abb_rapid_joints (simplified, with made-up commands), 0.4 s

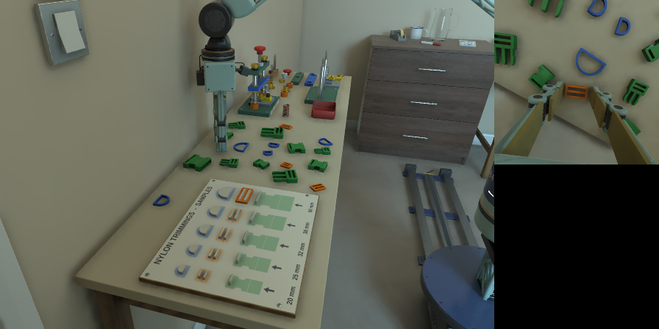R joints -13 53 73 0 54 -11, 960 215 25, 0 0 -100, -41 91 0, 57. Torso joints 20. Camera 605 1148 484, 24 -84 -48, -96 -28 1
MoveAbsJ [-13.0,53.1,72.8,0.0,54.0,-11.0], v10, fine, tool0;
g_MoveTo 57.2;
Set_torso [20.5];

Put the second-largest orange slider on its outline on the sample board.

g_MoveTo 42.2;
